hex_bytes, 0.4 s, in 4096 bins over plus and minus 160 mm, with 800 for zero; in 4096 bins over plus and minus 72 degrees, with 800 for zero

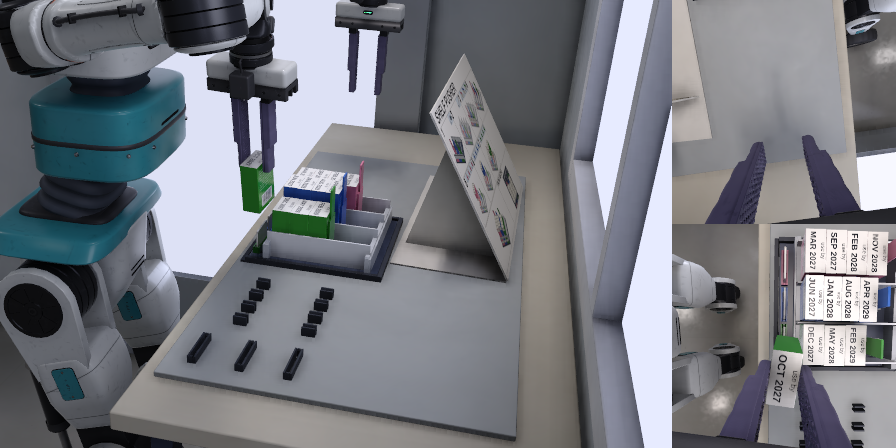R -103 456 1208, 4 99 12, 94 0 -35, 29. L 81 439 1612, 0 100 0, -97 0 22, 40. Base. Camera 632, 2 42 91, 100 -5 0

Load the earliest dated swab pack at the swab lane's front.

8728199A781980C752C73800800800800800800AF5800800800
